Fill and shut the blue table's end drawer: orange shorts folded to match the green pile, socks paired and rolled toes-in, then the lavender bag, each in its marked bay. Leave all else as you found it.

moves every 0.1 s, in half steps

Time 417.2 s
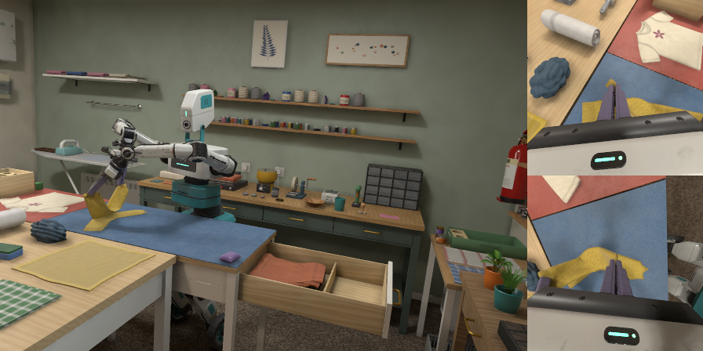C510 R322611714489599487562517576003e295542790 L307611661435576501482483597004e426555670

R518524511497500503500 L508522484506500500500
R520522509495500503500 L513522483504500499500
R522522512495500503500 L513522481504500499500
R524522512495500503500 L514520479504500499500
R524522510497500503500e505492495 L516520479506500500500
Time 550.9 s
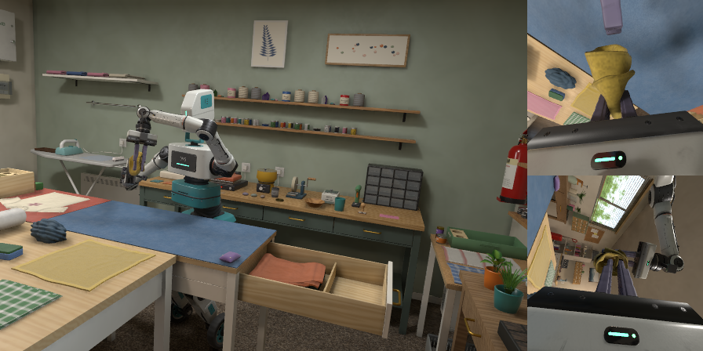C510 R350580693547464419497408539013e299629816 L359580666500594466588516545018e433529683

hold
hold
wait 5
R498496500496502501540 L511502499500498502500
R496490499493502502540 L524506496501494502500
R496482499490504506540 L537508493503490503500e535496490
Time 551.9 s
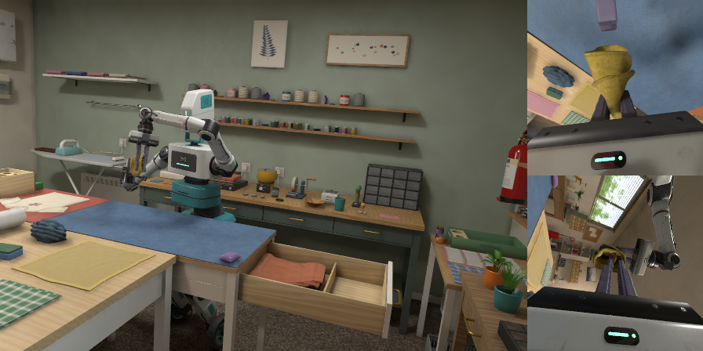C510 R350578693547462420499409543013e300630816 L363581666500594467586517547018e436529681

R492478500488506507540 L545510493503488503500
R488474499486508507540 L556514489503484505500
R488470499483510508521 L565516488503480505500
R485470500483512510500 L569516487505480505500
R483472502483512508500 L569516487505480505500e571510489
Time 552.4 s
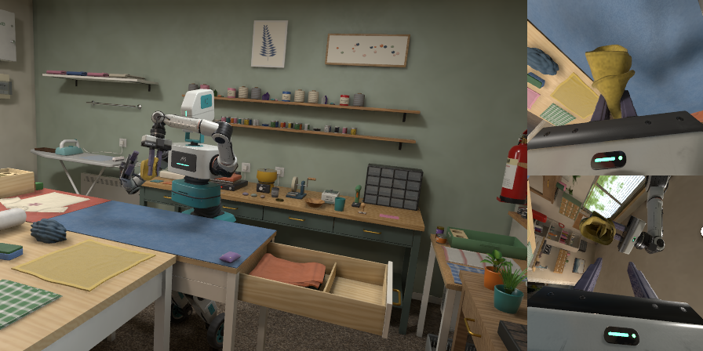C510 R346571693543455422510416554061e303633813 L378585663500595469578520560018e452531677

R481472501483512508500 L569516487503480505500
R479472501483512508500 L569516489503480505500
R477474500485514509500 L569518487505480505500
R477476500486514507500 L569516487505482505505
R477478502486514507500 L569514487503482505500e567524503
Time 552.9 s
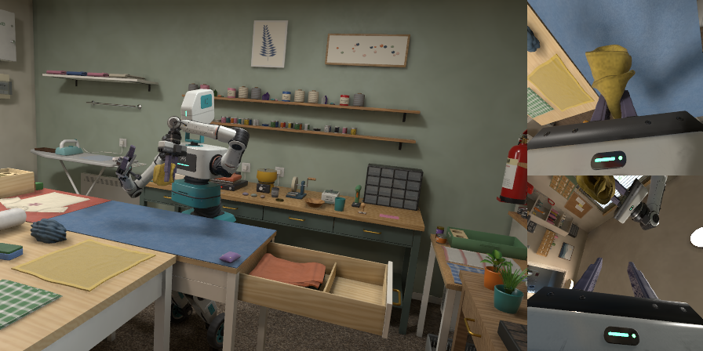C510 R340563694537446424525427564060e308638809 L399590658499596473563522575018e472537675

R474480504486516507500 L567516488503480505500e566526506
R472480503486516507500 L567516488505480505500e565532506
R470482503488516507500 L569516487505480505500
R470484503488516507500 L569516487503480505500
R470486505490518506500 L567516486503480505500
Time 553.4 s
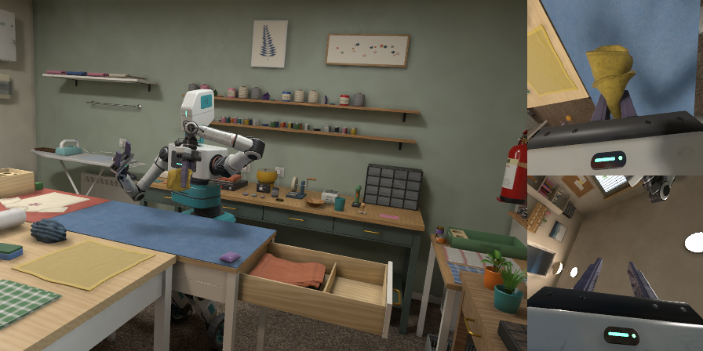C510 R332558695530440426540438567060e313642806 L418595655498597476546523586017e491547676

R468488504490518506500 L569516487503480505500
R466490504490518506500 L569516487503480505500
R466492504491518504500 L567516486505480505505
R466492506493518504500 L565516488505482505500
R468494504493516504500 L558514490503484505500
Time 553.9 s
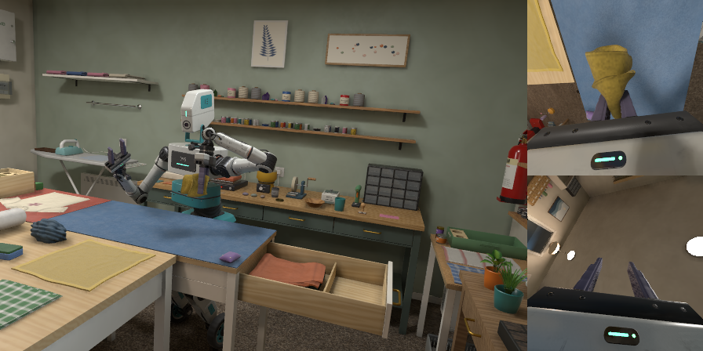C510 R322556696520435427555446563060e317645805 L437599651496598479529521593017e506562681

R474498504495514503500 L549512492501486502500
R479500503498512501500 L537508493502488500500
R485500502498508501500 L526506494502492500500
R491500502 L513502497
L504502499500498500500
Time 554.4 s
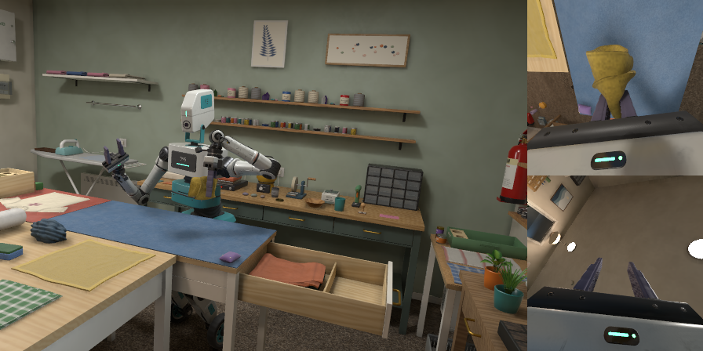C510 R318556697516434427561448560060e320647804 L445601649496598480521521596017e511570684

L500500500
R500500500500500500500
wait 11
B500500497
B500500494
B500500492
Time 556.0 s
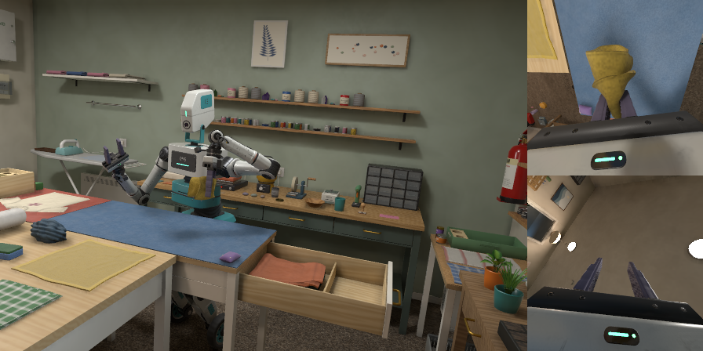C510 R318556697516434427561448560060e320647805 L444601649496598480521521595017e510570683

B500500491
B500500489
B500500486
B500500485
B500500484
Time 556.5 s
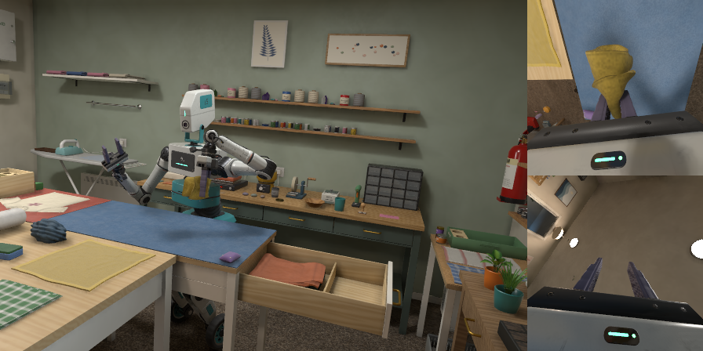C510 R313556702512434426564448557060e321647809 L437601648495598480526521594017e505570678

B500500484
B500500484
B500500484
B500500485
B500500486
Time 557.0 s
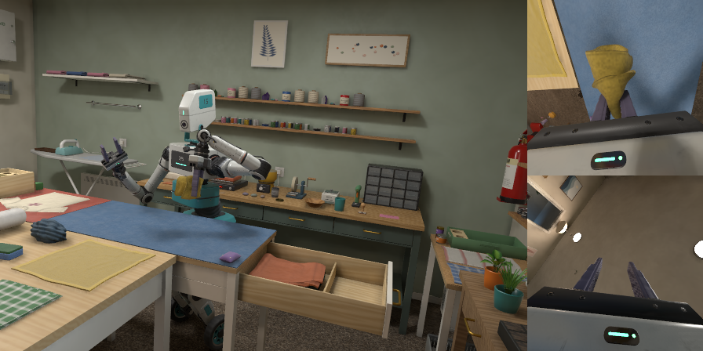C510 R309556709507434426567448553060e323647815 L429601647494598480532521593017e498570673

L500500500500500502500 B500500488
B500500489
B500500491
B500500494
B500500497
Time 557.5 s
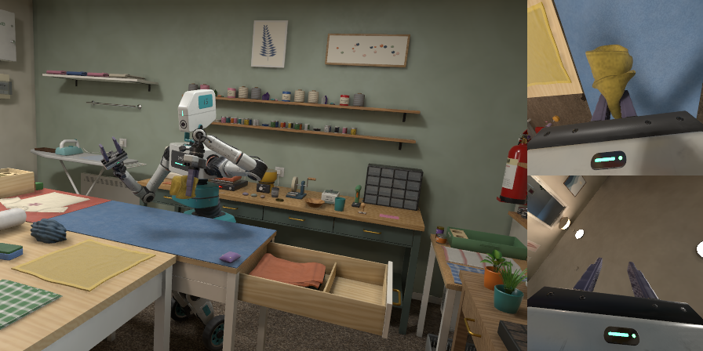C510 R306556713504434425569448550060e324647819 L423601646492598480535521591017e494570670

hold
B500500498
B500500496
B500500494
B500500492
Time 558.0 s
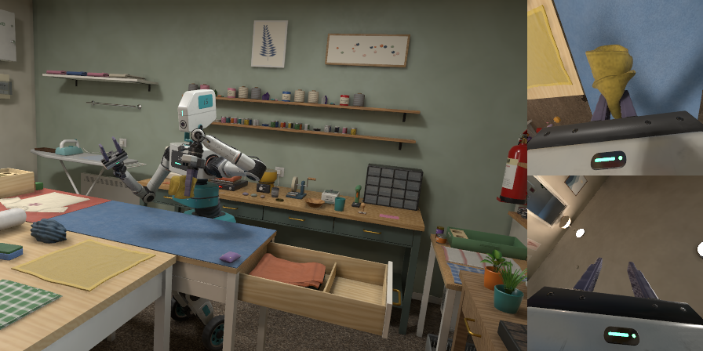C510 R305556714503434425570448549060e325647820 L422601646492598481536521591017e493570669

B500500489
B500500487
B500500486
B500500485
B500500484
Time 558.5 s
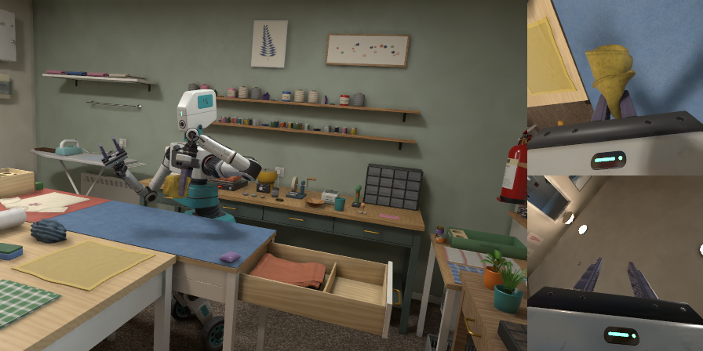C510 R302556719500434425572448546060e327647824 L416601646491598481540521589017e487570665

B500500484
B500500484
B500500484
B500500485
B500500486
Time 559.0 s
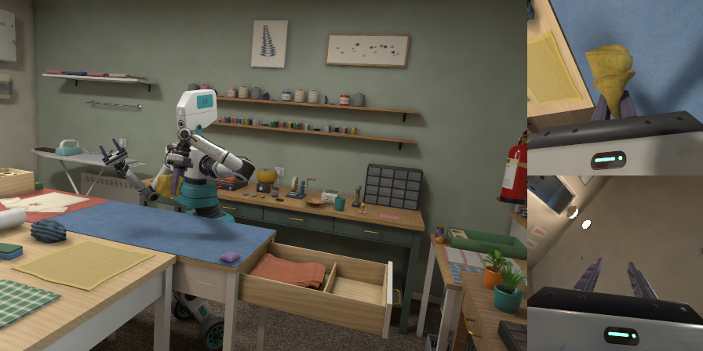C510 R298556726495434425575448542060e330647830 L407601646490598481546521586017e480570661

B500500487
B500500488
B500500490
B500500493
B500500495
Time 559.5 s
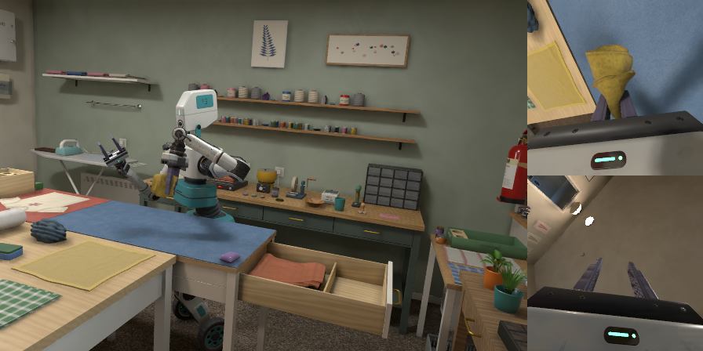C510 R296556732492434426577448538060e332647833 L400601647489598482550521584017e474570658

hold
B500500499
B500500498
B500500495
B500500493
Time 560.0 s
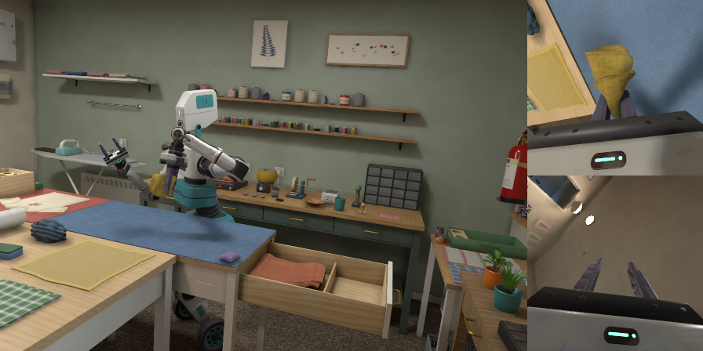C510 R295556733491434426577448537060e332647834 L399601647489598482551521584017e473570658

B500500491
B500500489
B500500487
B500500486
B500500485
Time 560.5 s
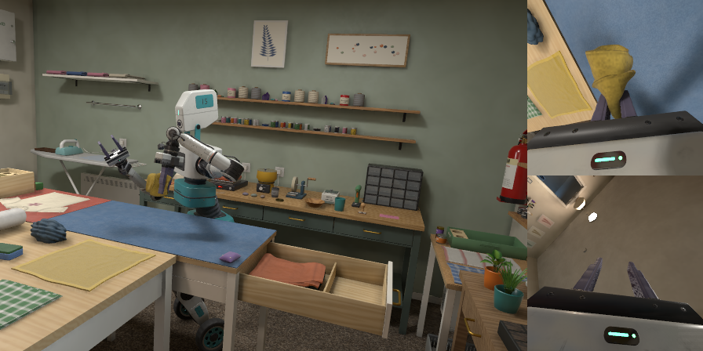C510 R293556739488434426579448534060e335647838 L393601648488598483554521581017e467570655

B500500484
B500500483
B500500483
L500500500500500500505 B500500484
B500500485
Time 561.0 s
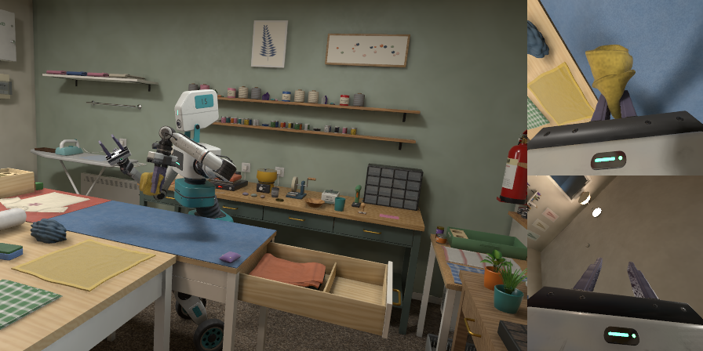C510 R290556747483434427581448529060e338647843 L384601649487598483559521578017e459570652

B500500486
B500500487
B500500489
B500500491
B500500493
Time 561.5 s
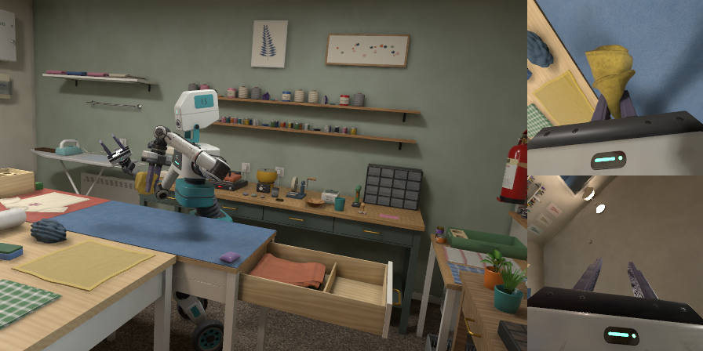C510 R289556753480434428582448525060e341647846 L378601651486598484563521575017e453570650

B500500495
B500500497
hold
B500500498
B500500495
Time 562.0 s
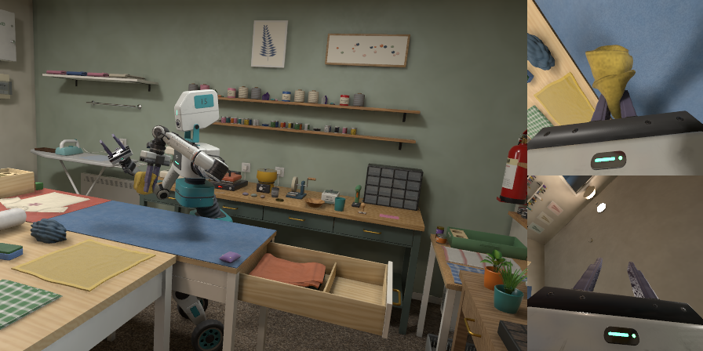C510 R288556754479434428582448524060e342647847 L376601651486598484564521574017e451570650

B500500493
B500500491
B500500489
B500500487
B500500485
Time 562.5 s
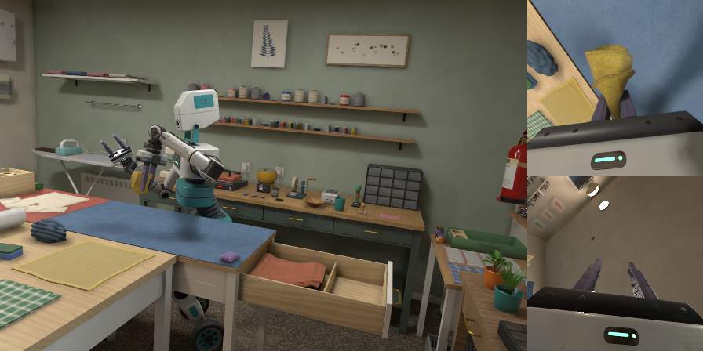C510 R287556759476434429583448521060e344647850 L371601653486598485567521572017e446570649

B500500484
B500500484
B500500484
B500500484
B500500484
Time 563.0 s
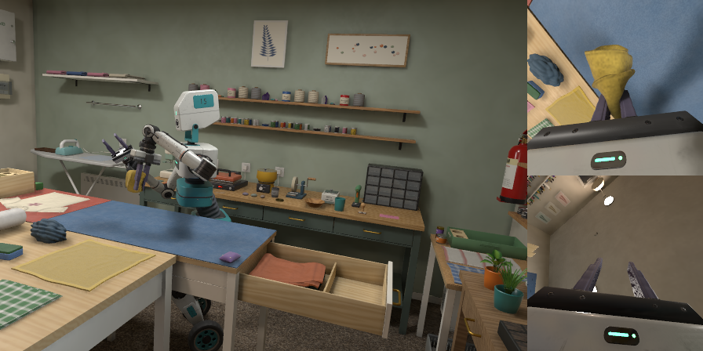C510 R286556766472434431584448516060e349647854 L364601656485598486571521568017e437570647

B500500485
B500500486
B500500488
B500500489
B500500491
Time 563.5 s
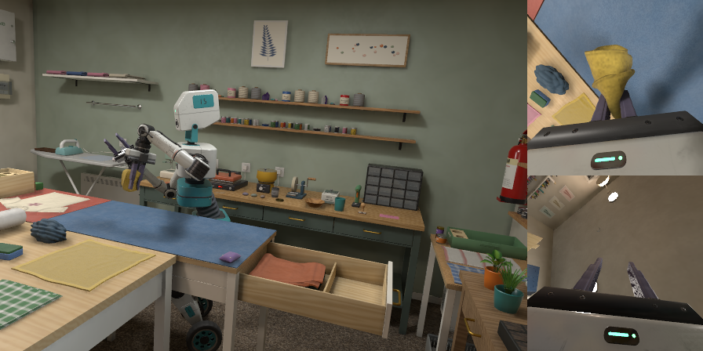C510 R285556774468434432585448511060e352647858 L357601659484598486574521563017e430570646

B500500494
B500500496
hold
B500500499
B500500497
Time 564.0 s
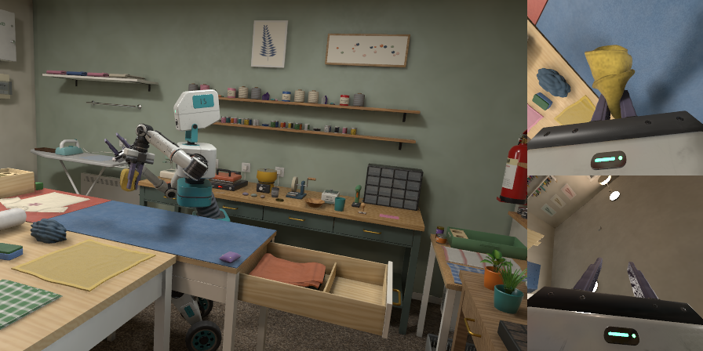C510 R285556776467434433585448510060e353647858 L355601660484598487575521562017e428570646

B500500494
B500500491
B500500489
B500500488
B500500486
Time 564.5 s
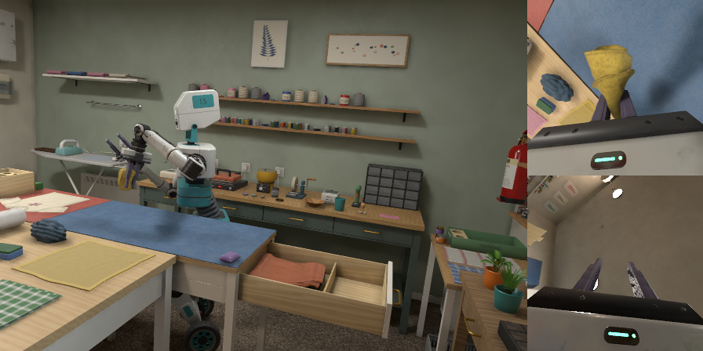C510 R285556780465434434585448507060e356647861 L350601662483598487577521560017e423570645

B500500485
B500500484
B500500484
B500500484
B500500484
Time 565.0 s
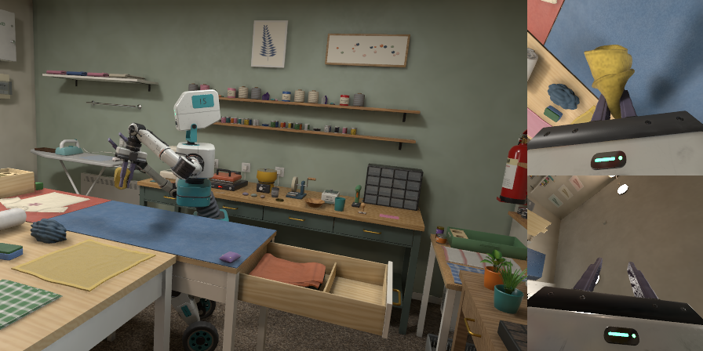C510 R285556788461434436586448501060e361647864 L343601666483598488581521555017e415570645

B500500485
B500500487
B500500489
B500500490
B500500492
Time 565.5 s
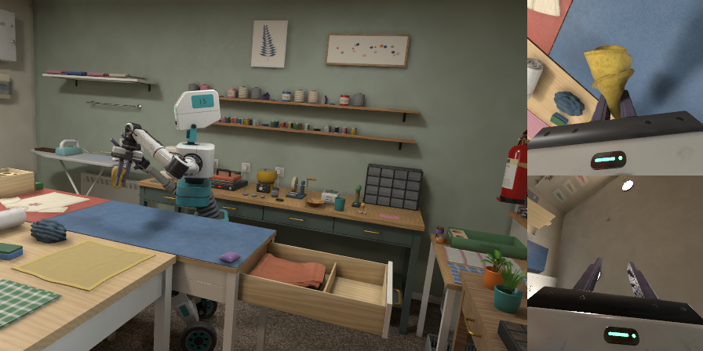C510 R286556795458434438585448497060e365647867 L337601670482598489584521551017e408570645

B500500495
hold
B500500499
B500500497
B500500495
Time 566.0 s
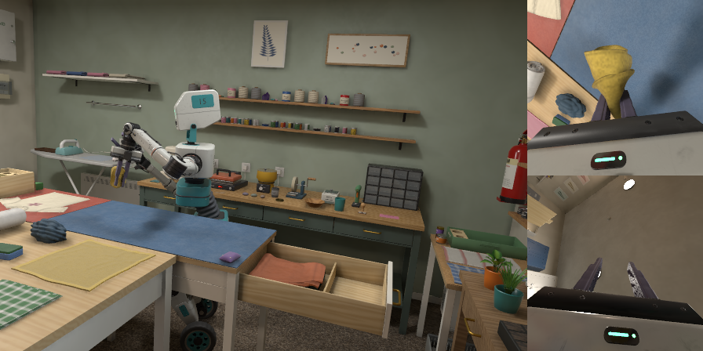C510 R286556796457434439585448496060e366647867 L336601671482598489584521550017e406570645

B500500493
B500500491
B500500489
B500500487
B500500485
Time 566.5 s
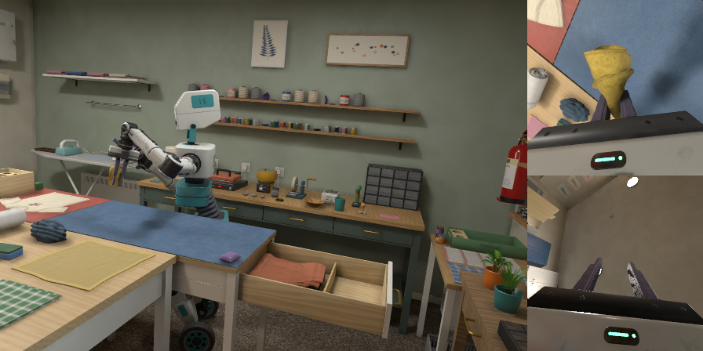C510 R286556801455434441585448493060e369647869 L332601674481598490586521546017e401570646

B500500484
B500500484
B500500484
B500500484
L500500500500502500505 B500500484
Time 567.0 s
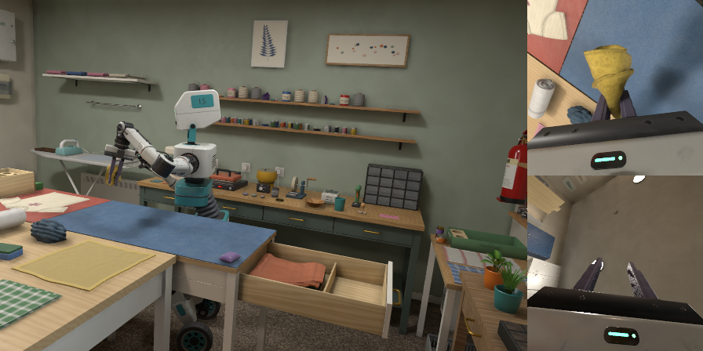C510 R287556809451434443585448488060e375647872 L326601679481598491589521541017e392570647

B500500485
B500500486
B500500487
B500500488
B500500491
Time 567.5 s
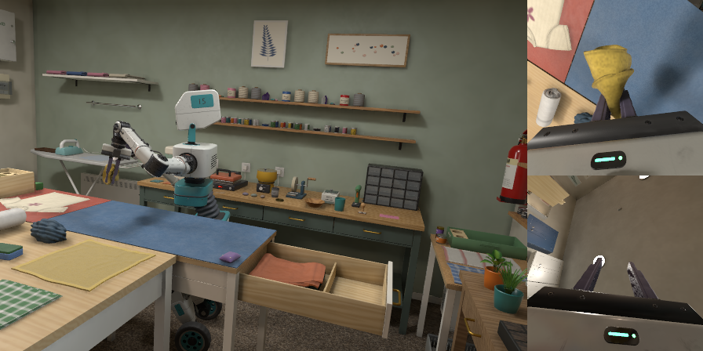C510 R289556816448434446584448483060e380647874 L319601684480598492591521535017e385570648

B500500493
B500500495
hold
B500500499
B500500497
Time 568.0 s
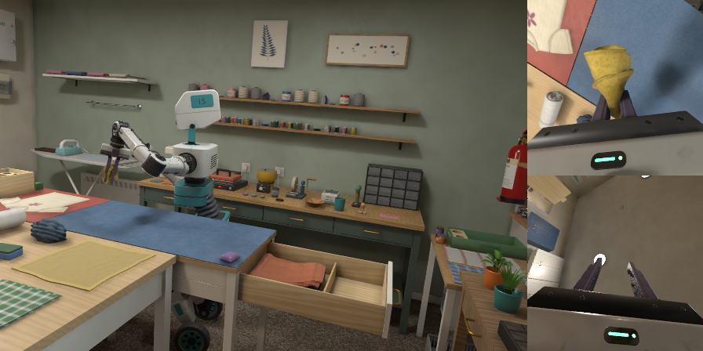C510 R290556818447434447584448482060e381647874 L318601686480598493592521534017e383570649

B500500493
B500500490
B500500488
B500500487
B500500485
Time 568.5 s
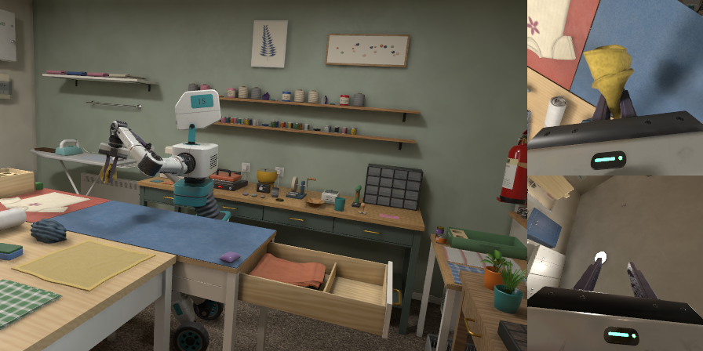C510 R291556823445434449583448478060e385647876 L314601690480598494593521530017e378570650

B500500484
B500500485
B500500486
B500500487
B500500489
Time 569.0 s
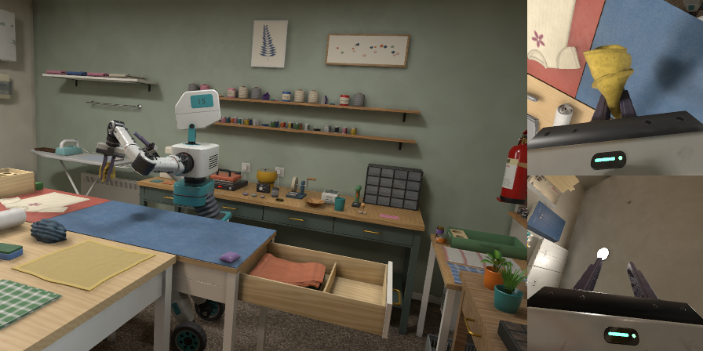C510 R293556830443434452581448474060e390647877 L309601695480598495594521525017e370570653

B500500492
B500500495
hold
hold
B498500500
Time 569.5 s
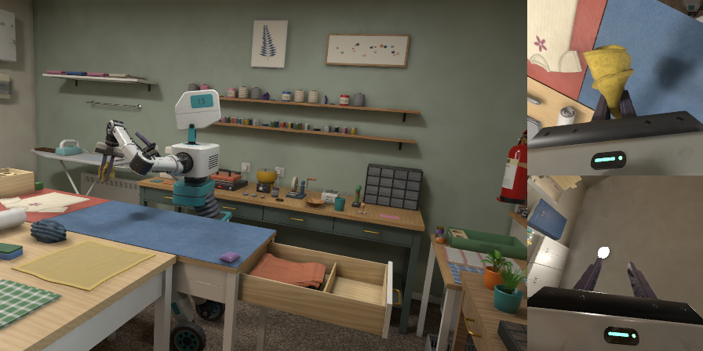C510 R294556832442434454581448472060e392647878 L307601698480598495595521523016e368570653

B496500500
L502498500 B495500500
B494500500
B493500500
B492500500
